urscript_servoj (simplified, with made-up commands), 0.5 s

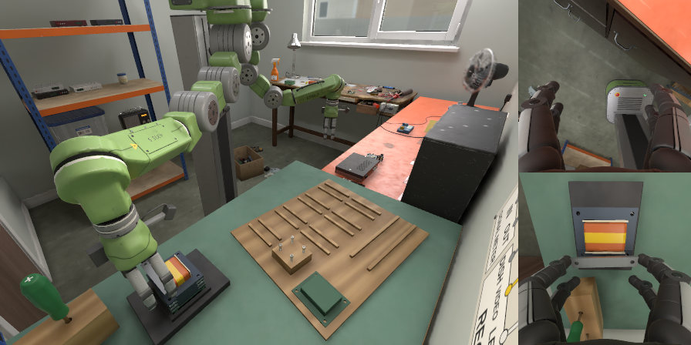R joints 91 55 15 31 135 128 74, 70 -810 963, 0 2 -100, 87 -50 -1, 93, tips 19 -54 146, 18 54 147, -18 46 147, -18 -48 147. L joints 8 -19 53 73 52 -138 134, 449 250 846, 0 0 -100, 0 -100 0, 126, tips 18 74 147, 18 -74 147, -18 -74 147, -18 74 147. Torso joints 729. Base. Camera 349 -1036 1378, -19 82 -54, 98 21 -3
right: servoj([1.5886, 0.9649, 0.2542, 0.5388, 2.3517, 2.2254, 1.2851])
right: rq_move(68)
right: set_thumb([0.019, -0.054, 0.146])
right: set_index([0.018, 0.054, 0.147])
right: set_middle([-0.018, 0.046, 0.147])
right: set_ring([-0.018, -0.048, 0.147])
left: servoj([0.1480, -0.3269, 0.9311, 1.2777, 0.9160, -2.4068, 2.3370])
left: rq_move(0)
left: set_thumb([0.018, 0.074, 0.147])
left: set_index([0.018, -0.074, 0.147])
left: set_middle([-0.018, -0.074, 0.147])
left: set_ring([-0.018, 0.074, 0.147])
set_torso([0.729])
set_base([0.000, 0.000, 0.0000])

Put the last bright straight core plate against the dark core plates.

right: servoj([1.5969, 0.9912, 0.2055, 0.5421, 2.3933, 2.1653, 1.3477])
right: rq_move(97)
right: set_thumb([0.019, -0.052, 0.146])
right: set_index([0.018, 0.052, 0.147])
right: set_middle([-0.018, 0.048, 0.147])
right: set_ring([-0.018, -0.050, 0.147])
left: servoj([0.1471, -0.3277, 0.9312, 1.2791, 0.9144, -2.4067, 2.3374])
set_base([0.000, 0.000, 0.0001])
